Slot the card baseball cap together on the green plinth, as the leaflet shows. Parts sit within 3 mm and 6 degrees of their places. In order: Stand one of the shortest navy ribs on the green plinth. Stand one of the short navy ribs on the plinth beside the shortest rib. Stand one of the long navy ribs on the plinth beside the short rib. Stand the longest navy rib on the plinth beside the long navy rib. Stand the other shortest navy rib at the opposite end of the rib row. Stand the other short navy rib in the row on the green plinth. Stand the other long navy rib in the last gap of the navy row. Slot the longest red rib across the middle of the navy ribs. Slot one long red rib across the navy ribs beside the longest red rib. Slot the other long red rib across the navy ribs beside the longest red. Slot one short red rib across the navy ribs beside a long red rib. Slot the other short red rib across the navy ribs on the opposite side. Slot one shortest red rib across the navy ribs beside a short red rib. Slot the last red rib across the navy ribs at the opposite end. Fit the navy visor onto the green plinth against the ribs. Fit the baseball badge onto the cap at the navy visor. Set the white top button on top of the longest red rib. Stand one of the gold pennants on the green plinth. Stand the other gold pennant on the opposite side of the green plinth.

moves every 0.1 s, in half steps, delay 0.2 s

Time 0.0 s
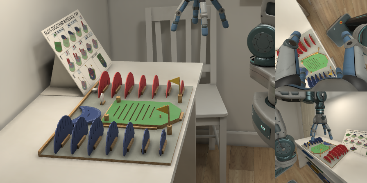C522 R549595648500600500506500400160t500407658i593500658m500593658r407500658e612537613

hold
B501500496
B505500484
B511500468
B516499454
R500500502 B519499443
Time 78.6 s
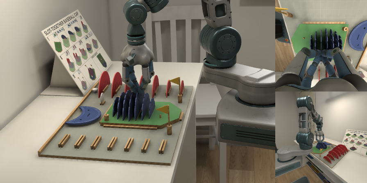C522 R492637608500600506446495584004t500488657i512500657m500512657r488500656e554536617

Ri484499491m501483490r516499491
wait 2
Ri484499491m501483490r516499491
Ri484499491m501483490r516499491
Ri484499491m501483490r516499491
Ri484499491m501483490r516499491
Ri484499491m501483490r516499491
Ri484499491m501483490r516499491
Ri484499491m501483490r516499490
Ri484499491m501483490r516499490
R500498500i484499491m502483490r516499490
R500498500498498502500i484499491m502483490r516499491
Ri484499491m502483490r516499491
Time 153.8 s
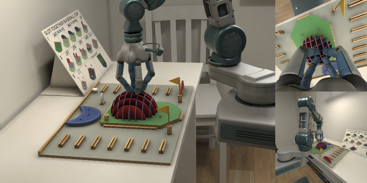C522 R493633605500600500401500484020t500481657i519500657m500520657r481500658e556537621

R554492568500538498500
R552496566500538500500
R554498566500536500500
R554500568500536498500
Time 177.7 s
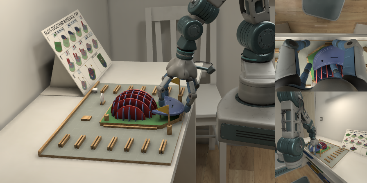C522 R524654613481598502418485445100t500441658i560500658m500560657r440500657e584537626

hold
hold
Rm500492500
Ri493500499
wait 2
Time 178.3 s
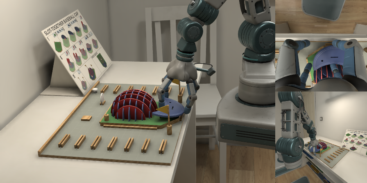C522 R524654613481598502418485445100t500441658i560500658m500560658r440500657e584537625

R498504500
R498508500
R498510500498500500500
R500510500
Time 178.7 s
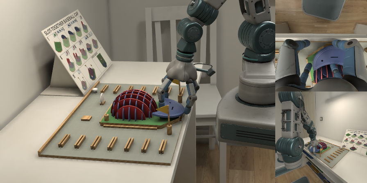C522 R524655613481598502418485445100t500441658i560500657m500560658r440500657e583537625

hold
Rt500494500i499500500m500498500r495500500
Rt500492500i502500500m500502500r493500500
Ri503500501m500503500r493500500
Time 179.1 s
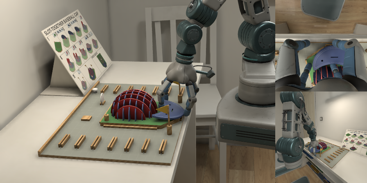C522 R524656613481598501418485445101t500440658i560500657m500560658r439500657e582538625

Ri503500501m500504500
Ri503500501m500504500
Rt500499500i504500500m500504500
Rm500503500
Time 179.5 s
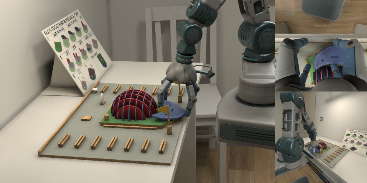C522 R524656613481598501418485445113t500433658i565500658m500565658r433500658e582538625

hold
Rm500502500
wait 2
R502494500
R504488500
R504484500
R504486498t500505500i495500500m500495500r506500500
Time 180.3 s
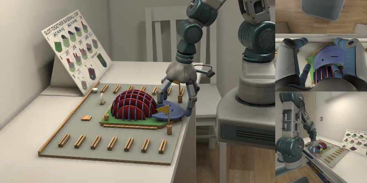C522 R524655613481598501418485445116t500433658i567500658m500567658r433500658e583537625

R499490492500500502500t500511500i489500500m500489500r511500500
R497494484502500504500
R494496480t500503500i495500500m500495500r505500500
R494498478502500504500t500502500i497500500m500497500r503500500
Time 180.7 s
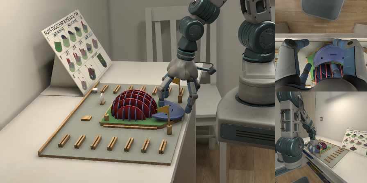C522 R524653612480598501418484445099t500442658i559500658m500559658r441500658e586537626

R492498481502502504500t500503499i496500499m500496499r504500499
R494498478502502504500t500500499i500500499m500500499r501500500
R492498481502500504500t500504499i494500499m500494499r506500499
R494498480502500504500t500500501i501500500m500501500r499500500
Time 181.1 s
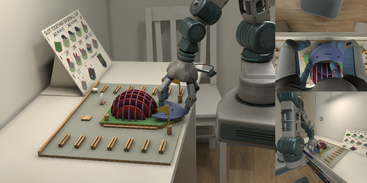C522 R523652607477597503418483445093t500444657i555500657m500556657r445500657e584537624

R494496480502500504500
R494498480m500502501
R495502488m500501500
R496506498
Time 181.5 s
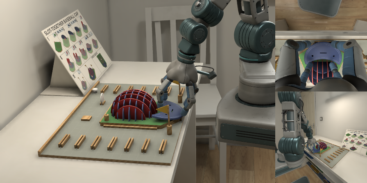C522 R522651603475597505419482445093t500444658i555500657m500556657r444500657e583537623

R496508502
R498508500
R496504500
R492500503
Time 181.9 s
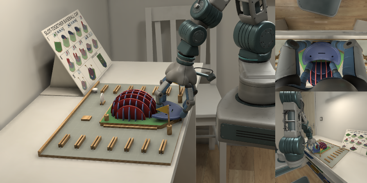C522 R521653603475597505419482445093t500444658i556500657m500556657r444500657e581538622

R490498503
R490498501
R492498503502500502500
R492498503
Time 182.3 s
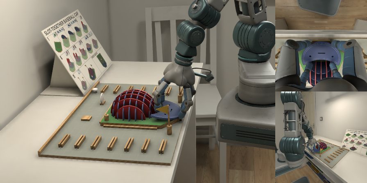C522 R519653603475597505419482445093t500444658i556500657m500556657r444500657e580538622

R492498503
R492500503
R494500501
hold
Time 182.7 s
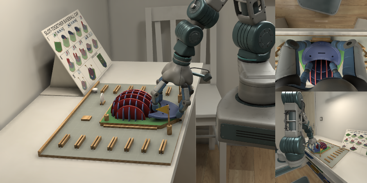C522 R517653604474596506419482445093t500444658i556500657m500556657r444500657e579538622

Rt500500499
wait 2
R498500500
R496500502
R494500502
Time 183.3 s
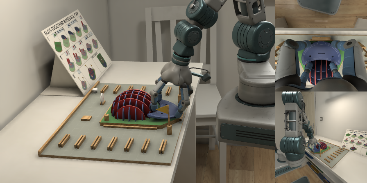C522 R517652604474596506419481445093t500444657i556500657m500556657r444500657e579538622

R494498502
R494498502500498500500
R494500502
hold
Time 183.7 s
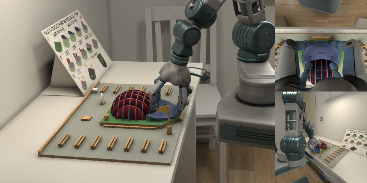C522 R516652604474596505419481444093t500444657i556500657m500556657r444500657e578538622

hold
hold
hold
R498500502500498500500
hold
